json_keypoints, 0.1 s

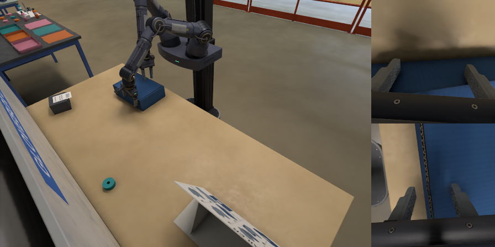R 424 19 894, 22 22 -95, 97 5 24, 53. L 631 94 860, 2 -29 -96, 5 -96 29, 99. Base. Camera 1077 1152 1675, -46 -54 -70, -72 69 -6
{"right": {"points": [397.0, -7.6, 1007.7, 388.5, 17.2, 885.0, 459.5, 21.1, 902.8]}, "left": {"points": [629.3, 129.1, 974.5, 634.2, 37.1, 877.2, 628.3, 151.1, 842.4]}, "base": [0.0, 0.0, 0.000]}

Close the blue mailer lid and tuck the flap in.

{"right": {"points": [397.4, -7.9, 1004.1, 388.6, 17.0, 881.5, 459.5, 20.8, 899.0]}, "left": {"points": [629.3, 129.1, 974.6, 634.1, 37.2, 877.2, 628.3, 151.1, 842.4]}, "base": [0.1, 0.0, 0.000]}
